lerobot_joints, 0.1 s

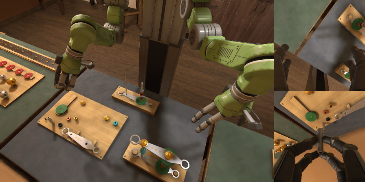R joints -14 -6 29 105 108 127 84, 535 -200 1070, 47 -34 -82, 60 80 1, 7, tips 18 -9 147, 18 13 147, -18 5 146, -18 -7 145. L joints 30 -21 84 55 108 162 -156, 422 394 1081, 0 0 -100, 59 -81 0, 126, tips 18 74 147, 18 -74 147, -18 -74 147, -18 74 147. Torso joints 840. Base. Camera 768 258 1540, -57 -28 -77, -45 89 1
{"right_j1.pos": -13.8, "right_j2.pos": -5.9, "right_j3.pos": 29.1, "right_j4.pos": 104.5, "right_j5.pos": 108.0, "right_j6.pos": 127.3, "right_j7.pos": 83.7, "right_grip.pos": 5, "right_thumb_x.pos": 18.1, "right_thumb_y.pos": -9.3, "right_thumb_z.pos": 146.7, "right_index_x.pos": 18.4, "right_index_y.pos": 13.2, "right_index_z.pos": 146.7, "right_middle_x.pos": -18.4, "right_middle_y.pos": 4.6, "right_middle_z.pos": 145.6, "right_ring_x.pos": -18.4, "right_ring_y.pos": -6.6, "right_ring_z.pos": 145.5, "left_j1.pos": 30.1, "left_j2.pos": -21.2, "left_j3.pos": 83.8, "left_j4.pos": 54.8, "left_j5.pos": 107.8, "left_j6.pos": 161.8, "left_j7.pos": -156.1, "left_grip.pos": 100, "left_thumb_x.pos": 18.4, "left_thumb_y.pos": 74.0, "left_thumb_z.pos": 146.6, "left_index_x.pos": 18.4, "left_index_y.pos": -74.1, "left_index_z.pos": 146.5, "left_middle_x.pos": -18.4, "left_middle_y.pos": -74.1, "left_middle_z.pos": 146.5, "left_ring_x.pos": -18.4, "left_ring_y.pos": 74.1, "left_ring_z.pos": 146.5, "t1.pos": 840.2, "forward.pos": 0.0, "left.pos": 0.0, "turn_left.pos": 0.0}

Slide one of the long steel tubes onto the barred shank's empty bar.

{"right_j1.pos": -19.5, "right_j2.pos": -12.8, "right_j3.pos": 33.2, "right_j4.pos": 110.8, "right_j5.pos": 105.0, "right_j6.pos": 131.9, "right_j7.pos": 77.4, "right_grip.pos": 0, "right_thumb_x.pos": 18.1, "right_thumb_y.pos": 0.6, "right_thumb_z.pos": 142.1, "right_index_x.pos": 18.4, "right_index_y.pos": -1.8, "right_index_z.pos": 140.9, "right_middle_x.pos": -18.4, "right_middle_y.pos": -7.3, "right_middle_z.pos": 139.6, "right_ring_x.pos": -18.4, "right_ring_y.pos": 5.1, "right_ring_z.pos": 140.3, "left_j1.pos": 30.1, "left_j2.pos": -21.2, "left_j3.pos": 83.8, "left_j4.pos": 54.9, "left_j5.pos": 107.8, "left_j6.pos": 161.8, "left_j7.pos": -156.1, "left_grip.pos": 100, "left_thumb_x.pos": 18.4, "left_thumb_y.pos": 74.0, "left_thumb_z.pos": 146.6, "left_index_x.pos": 18.4, "left_index_y.pos": -74.1, "left_index_z.pos": 146.5, "left_middle_x.pos": -18.4, "left_middle_y.pos": -74.1, "left_middle_z.pos": 146.5, "left_ring_x.pos": -18.4, "left_ring_y.pos": 74.1, "left_ring_z.pos": 146.5, "t1.pos": 840.2, "forward.pos": 0.0, "left.pos": 0.0, "turn_left.pos": 0.0}
